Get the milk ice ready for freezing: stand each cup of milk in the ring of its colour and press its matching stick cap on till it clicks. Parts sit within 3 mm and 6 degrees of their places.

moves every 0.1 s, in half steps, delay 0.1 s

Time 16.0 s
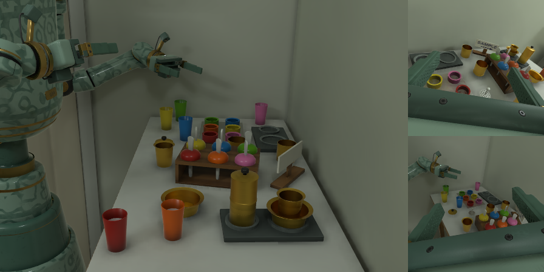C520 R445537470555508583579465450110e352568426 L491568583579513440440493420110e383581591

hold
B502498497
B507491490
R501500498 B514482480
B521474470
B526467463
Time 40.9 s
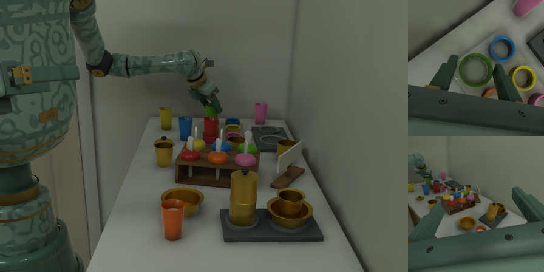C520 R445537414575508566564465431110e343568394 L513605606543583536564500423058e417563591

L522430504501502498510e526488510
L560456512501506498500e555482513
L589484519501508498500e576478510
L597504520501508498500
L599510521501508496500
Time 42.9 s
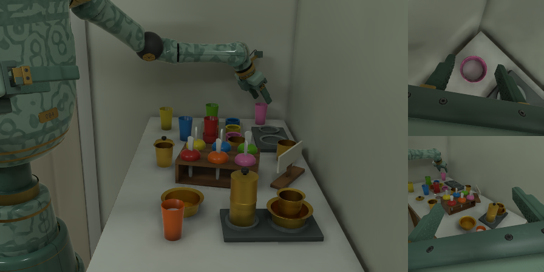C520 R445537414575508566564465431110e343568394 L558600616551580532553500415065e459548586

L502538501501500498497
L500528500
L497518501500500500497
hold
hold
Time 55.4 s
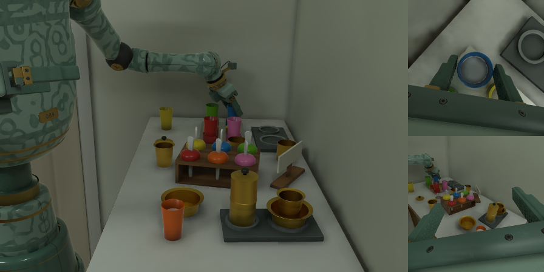C520 R445537413575508566564465431110e343568394 L532608605549583526547500412058e433558593

L499470502
L500444500
L500416500e502484516
L482414497498498499510
L445438494498492499500
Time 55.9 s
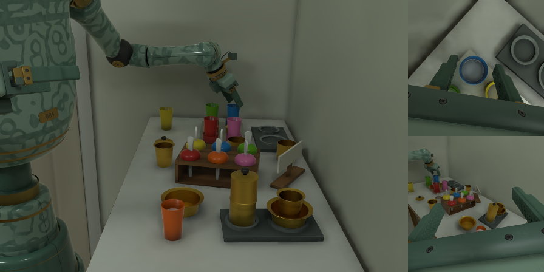C520 R445537414575508566564465431110e343568394 L532597605549583526546500411058e433555596

L412470490499488502500
L394500487499486504500e415522493
L387516487499484504500e407528481
L385522486499484504500e402524477
L387522487499484504500e401516475
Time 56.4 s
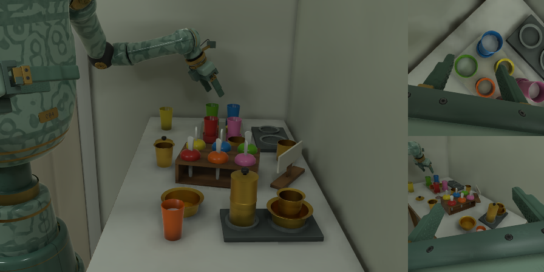C520 R445537414575508566564465431110e343568394 L510590602546584529555499416068e415558596

L385524486499484504500e398510469
L385524486499484504500e397502467
L389522487499486504500e399496463
L406518489499488502500
L428514492499490502500
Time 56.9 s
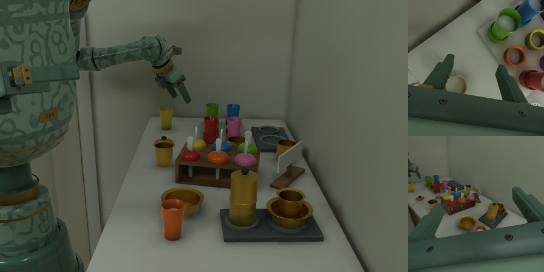C520 R445537414575508566564465431110e343568394 L481595598540585534565500424068e389560588

L455510494499492502500
hold
hold
hold
L501514503500500500497
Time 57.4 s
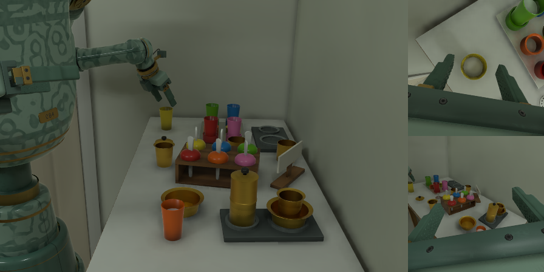C520 R445537414575508566564465431110e343568394 L471597597537586536569500428068e379558584

L500528506
L500540506499502502497
L501544503
L502540501500500500497e500508489
L500530500e499508487
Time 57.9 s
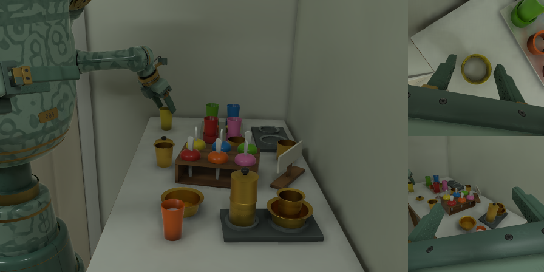C520 R445537414575508566564465431110e343568394 L472605598537586535569500427062e379558584

L498516499500500500497
hold
hold
L500500500500500500497
hold
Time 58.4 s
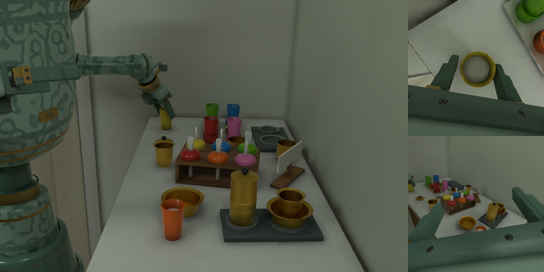C520 R445537414575508566564465431110e343568394 L472609598537586535569500428056e379559582

L500498500500500500497
hold
L499500502500500500497
L500500500
L500500500500500500497
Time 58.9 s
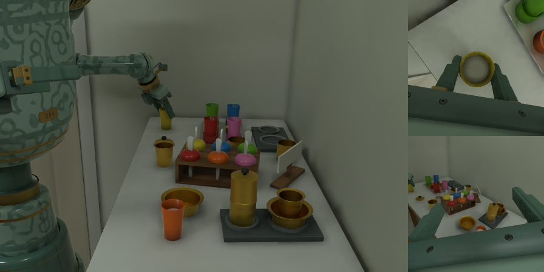C520 R445537414575508566564465431110e343568394 L472609598537586535569500427047e379559582

hold
hold
hold
L504482500
L516464498
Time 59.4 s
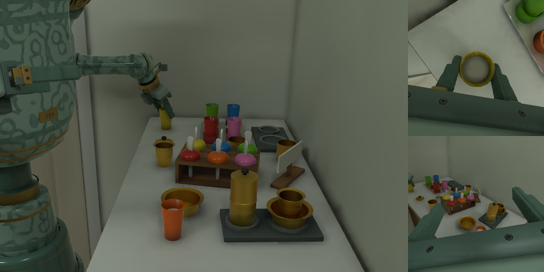C520 R445537414575508566564465431110e343568394 L472609598537586535569500428047e379559582

L546454492500504500500
L576456486500508500500
L600466481500510500500e600528519
L609476480500510500500e609526512
L612482477499512497500e612518509
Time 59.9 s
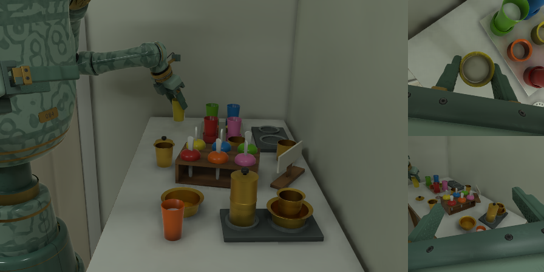C520 R445537414575508566564465431110e343568394 L486600595538586534565500424047e394563587

L609482478499512497500e609508508
L607484477500512500500e609500501
L609484478500512500500e607494496
L608490475500512500500
L599496478499510497500
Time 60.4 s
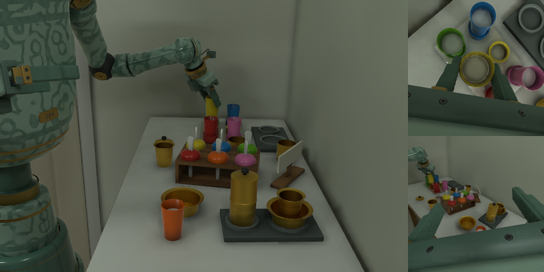C520 R445537414575508566564465431110e343568394 L514595590541586530557501418047e423565588

L572510485499508497500
L542522491
L516518493
L503508497501502498500
hold
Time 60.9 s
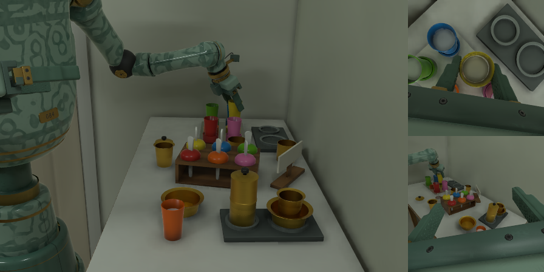C520 R445537414575508566564465431110e343568394 L531598586543586527553500415047e437563586

L498500499
hold
L498502499
L498512499
L496522500
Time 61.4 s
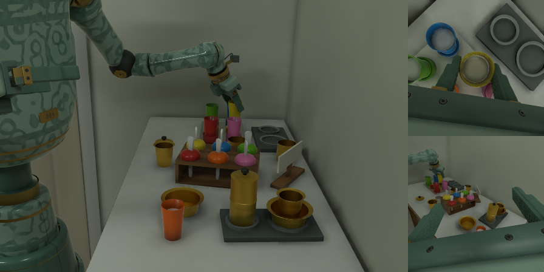C520 R445537414575508566564465431110e343568394 L531598586544586527552500415047e437563586

L496524500
L498524499
L500522500
L500520500e499508491
L499518497
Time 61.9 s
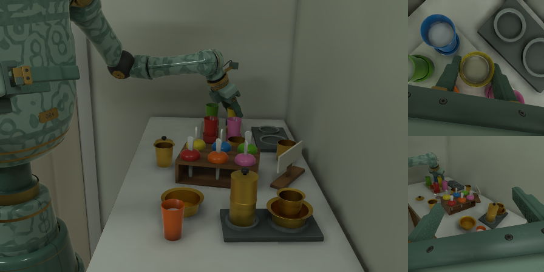C520 R445537414575508566564465431110e343568394 L530604586544586527552500415047e436563586

L499516497
hold
hold
L500502500
hold
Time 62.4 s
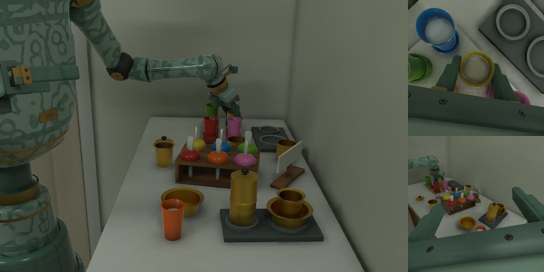C520 R445537414575508566564465431110e343568394 L530607586544585527553500415047e435564585

L501504498497500501511
hold
hold
L499498502500500500500
L499494502
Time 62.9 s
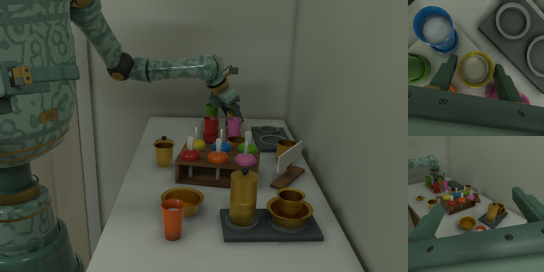C520 R445537414575508566564465431110e343568394 L530608586544586527552500415058e435564584

L500478500
L500456500
L499426497
L498404489500502500510
L492404460500512500500e514496497
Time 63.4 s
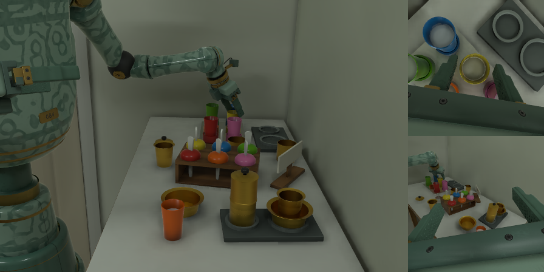C520 R445537414575508566564465431110e343568394 L530599586544586527552500415058e436563586

L484420430500520500500e509504488
L475450403500528500500e503512482
L472476389498532499500e497516480
L471496382498534499500e496518477
L469502379498534499500e497516475
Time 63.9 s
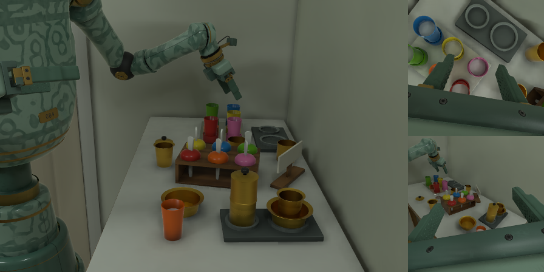C520 R445537414575508566564465431110e343568394 L526582567549585518536500407068e438564583

L468506378500534500500e500516472
L469504379498534499500e503516469
L469504379498534499500e507518464
L467504380498534499500e509518461
L468504378498536499500e512516458
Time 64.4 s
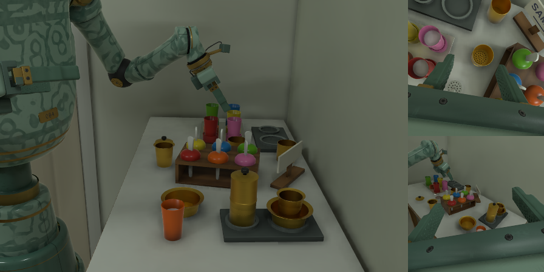C520 R445537414575508566564465431110e343568394 L518583536553585503507499400068e438569575

L467504380498536499500e513514456
L467504380498534499500e514512452
L467504380498534499500e516512448
L467504380499534497500e516510446
L467504380498534499500e517508444
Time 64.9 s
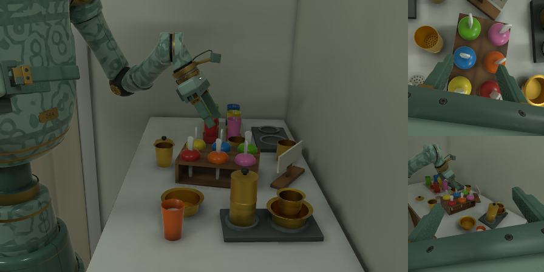C520 R445537414575508566564465431110e343568394 L509584505552584486476499403068e442572563

L466502382498534499500e518504443
L465502384498534499500e517502440
L464504383498534499500e517500438
L464504381498534499500e520496437
L464504381499534497500e521492435
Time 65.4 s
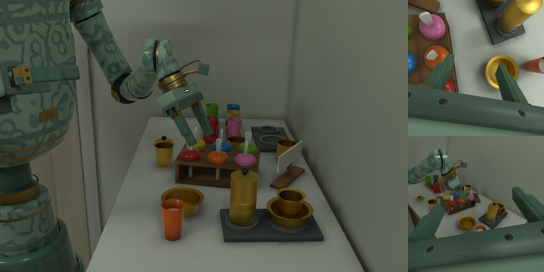C520 R445537414575508566564465431110e343568394 L500585474546584471448499415068e446574547

L465502384498534499500e519488434
L465502384498534499500e519484434
L465506386498534499500e519482434
L468522393498532499500e513484443
L471538408498528499500
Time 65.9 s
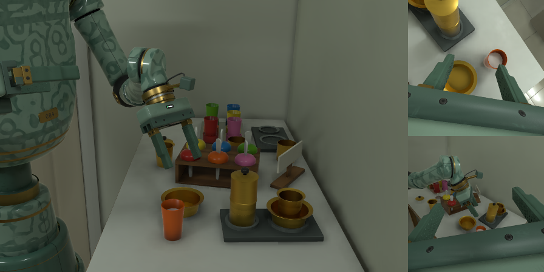C520 R445537414575508566564465431110e343568394 L491587444536583458425500434068e451570530

L482548446498516499500
L492546482
L499530502
L501512503
hold
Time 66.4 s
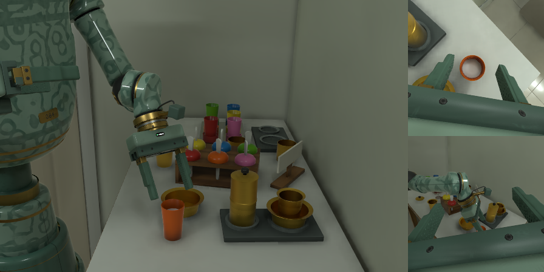C520 R445537414575508566564465431110e343568394 L487597431531583453417500444068e452569524

hold
L503512499500500500497
L504528495
L504540495500502500497
L503544497
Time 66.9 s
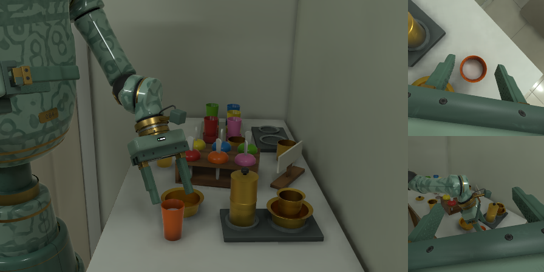C520 R445537414575508566564465431110e343568394 L488600431531583453417500444065e452569524

L502538501500500500497
L499530502
L500516500500500500497
L500506500
L500500500500500500497
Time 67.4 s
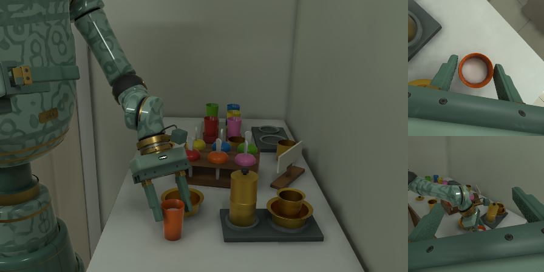C520 R445537413575508566564465431110e343568394 L488609430531583453417500445057e452569525

hold
L499498502500500500497
hold
L500498500500500500497
hold
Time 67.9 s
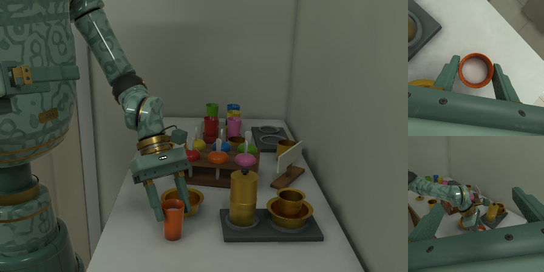C520 R445537413575508566564465431110e343568394 L488609430531583453417500445051e452569525

L500500500500500500497
hold
hold
hold
hold
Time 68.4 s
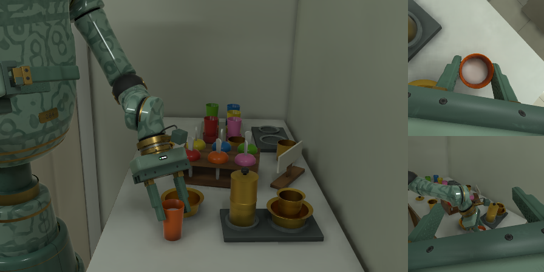C520 R445537413575508566564465431110e343568394 L488608430531583453417500445047e452569525

L499480502
L500456504500498500500e497500497
L503424510500496500500
L503406520500494500500
L506396539500488500500
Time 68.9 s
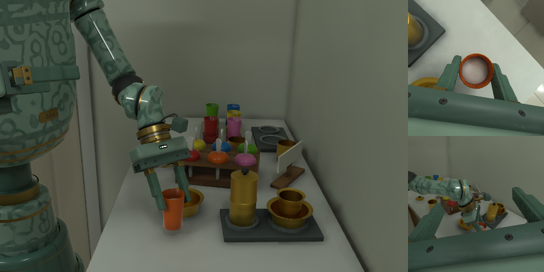C520 R445537413575508566564465431110e343568394 L488601431531583454417500444047e452569525

L512404558500480500500e497504507
L515420579500474500500e488512515
L519436595500470500500e482516523
L520456609500466500500e476518534
L522472616500464500500e472520540
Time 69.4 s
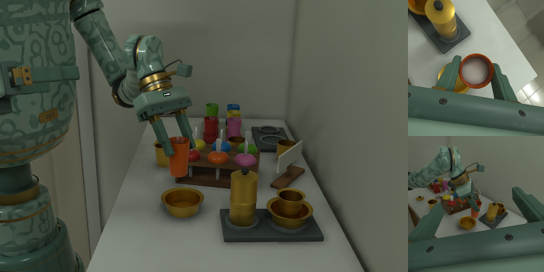C520 R445537413575508566564465431110e343568394 L491578448539583459428499430047e451571528

L520484619502464501500e468520543
L520492621503462499500e466518545
L520496621503462499500e465516546
L522496622502462501500e466514545
L520496621502462501500e467512541
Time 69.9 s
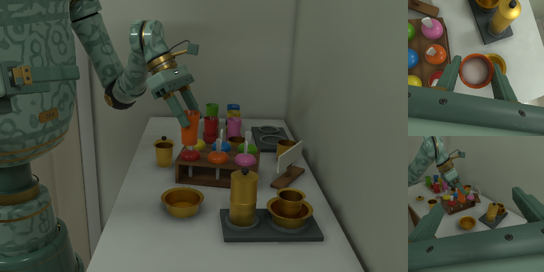C520 R445537413575508566564465431110e343568394 L497574478550583474454500411047e443575540

L519496623500462500500e470510540
L517496622500462500500e470508538
L519496623502462501500e474504535
L520496621502462501500e478500534
L519496623503462499500e480500535
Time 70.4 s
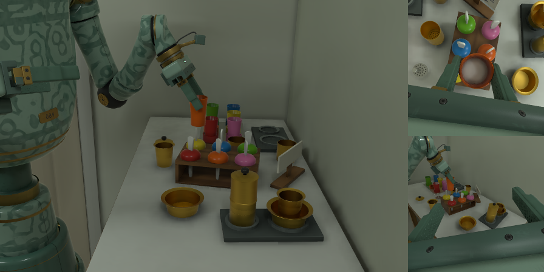C520 R445537414575508566564465431110e343568394 L502573509555583491485499401047e435577551

L517496622503462499500
L515496622502462501500
L515496622500462500500
L515496622500462500500
L515496622502462501500
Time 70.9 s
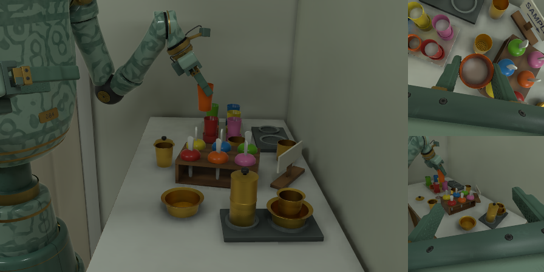C520 R445537413575508566564465431110e343568394 L506572540555583510518499402047e431577560

L515500622502462501500e499490532
L516510620500462500500e493488540
L514522619501464498500e486486548
L511544609503466499500e475484555
L508566595503470499500e465484551
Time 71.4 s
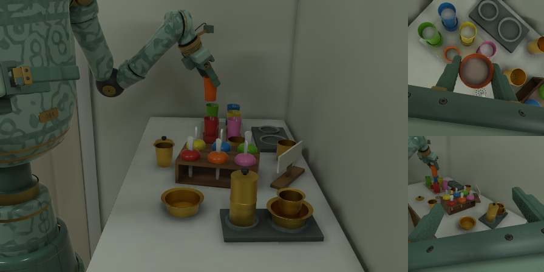C520 R445537413575508566564465431110e343568394 L510574571548583527549499413047e429574570

L508584569502478501500e461486541
L504592546500486500500e463490529
L501580524501492498500
L500558511
L499530502
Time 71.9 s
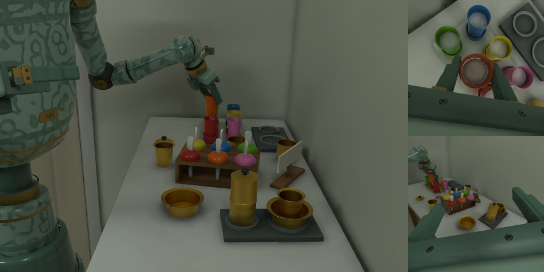C520 R445537414575508566564465431110e343568394 L512594587543583535564500423047e421571579

hold
hold
L500500500
L500502500
L499512502
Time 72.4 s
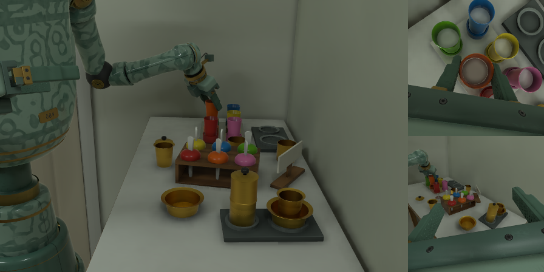C520 R445537414575508566564465431110e343568394 L512598587543583535564500423047e419571580

L497522501
L497526501
L498524499
L500522500
L500522500
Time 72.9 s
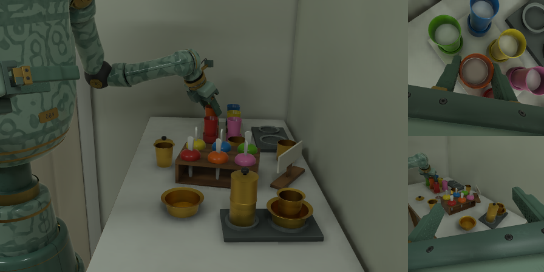C520 R445537414575508566564465431110e343568394 L512603588543583536564500423047e418570580

L500520500
L498516499
hold
hold
hold
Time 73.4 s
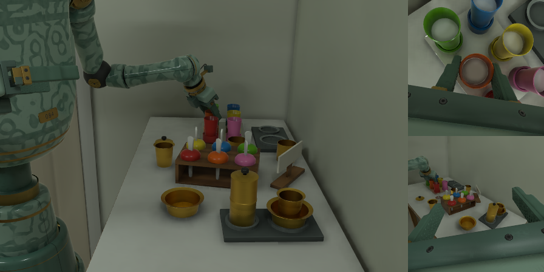C520 R445537413575508566564465431110e343568394 L512607588543583536564500423047e418570581

L500506500499500502511
hold
L500498500
L500478500
L500456500e505502493
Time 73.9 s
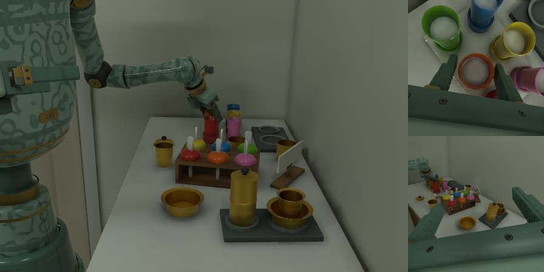C520 R445537414575508566564465431110e343568394 L512607588543583536564500423058e418570581

L500426500e514504491
L501406492500502500497e524504488
L503418458500514500500e527506487
L507442421500528500497e524506483
L509470394500536500500e517508483
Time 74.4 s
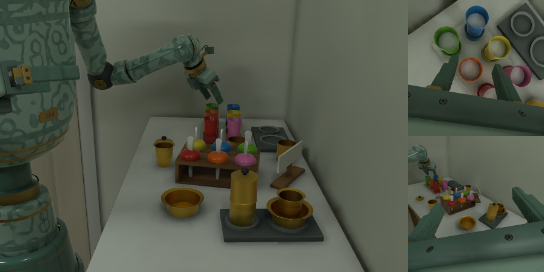C520 R445537414575508566564465431110e343568394 L512590584544583534561500421055e422571578

L510488386500540500497e515506484
L508498385500540500500e517506485
L507498383500542500497e519504484
L507498383497542501500e524504481
L506498384497540501497e528504478
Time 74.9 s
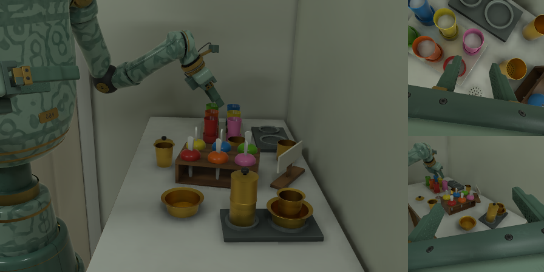C520 R445537414575508566564465431110e343568394 L514586556553583517530501405046e426573574

L505498382498540499500e531504475
L505498382500542500497e534502472
L503498386500542500500e535500471
L503498392498538499500e535500471
L503498413497530501500e529500475
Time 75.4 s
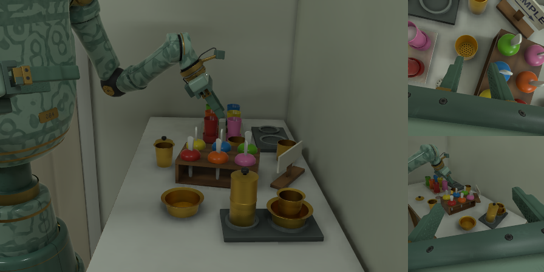C520 R445537414575508566564465431110e343568394 L515585526556583498494501400040e435573567

L501498441497522501500e522500481
L501498470e510500491
L500500489498504499497
L501500498500502500497
L500500500500500500500
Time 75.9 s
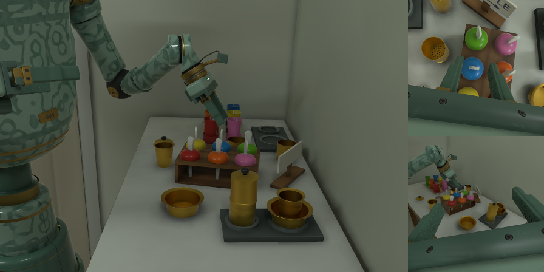C520 R445537414575508566564465431110e343568394 L516585512554583488478500402037e439573563

hold
hold
hold
L504514500500498500500
L507530498500496500500
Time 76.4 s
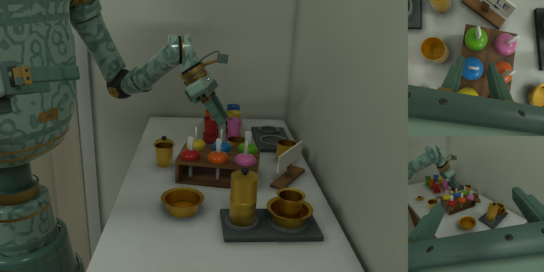C520 R445537414575508566564465431110e343568394 L516585512554583488478500402037e440573563

L507542498
L504546500
L502542501
L500532500
L498516499
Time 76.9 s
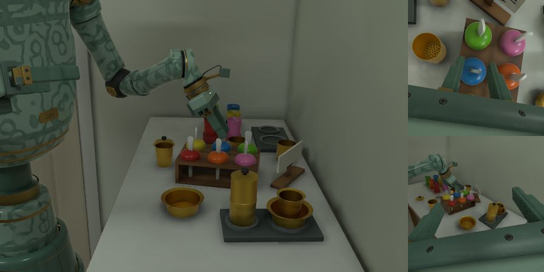C520 R445537414575508566564465431110e343568394 L517595512554583489480500402037e438573565

hold
hold
L500500500500498500463
hold
hold
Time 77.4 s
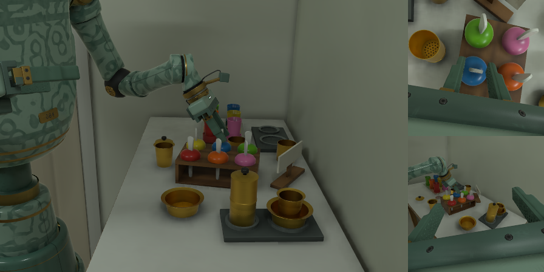C520 R445537414575508566564465431110e343568394 L517597512555583489480500402019e437573565

hold
hold
hold
L500480500e501502492
L499456502e506502485
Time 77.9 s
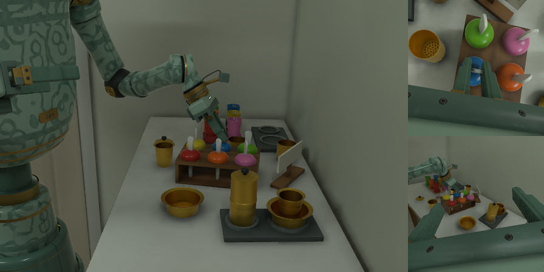C520 R445537414575508566564465431110e343568394 L517597512555583489481500402016e437573565

L502426507e519500479
L503406514500496500500e528498472
L505396526500492500500e534496466
L508396542500490500500e539492466
L512408563500486500500e536492473
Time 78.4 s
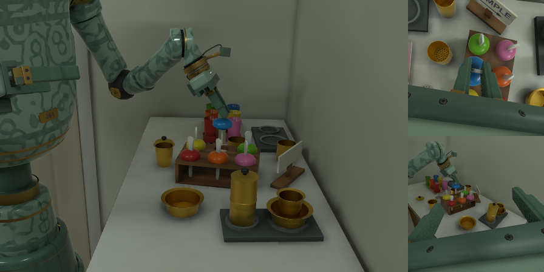C520 R445537414575508566564465431110e343568394 L518578515555583490483500401016e442573559

L515426583500482500500e530490484
L516452603502476501500e519490507
L517476612502474501500e506490530
L517494618500474500500e494490545
L518502620500472500500e487490551
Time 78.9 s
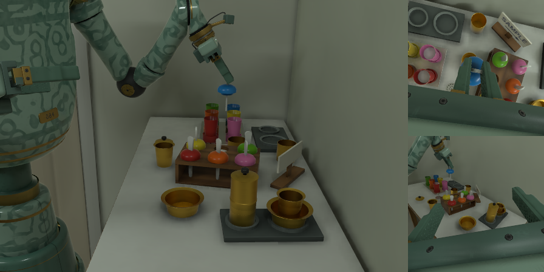C520 R445537413575508566564465431110e343568394 L521562536556583499499500400016e448571559

L519506619502472501500e488490549
L517506618503472499500e489488545
L517506618501474498500e490488543
L517506618500474500500e493484540
L516508615502474501500e496482539
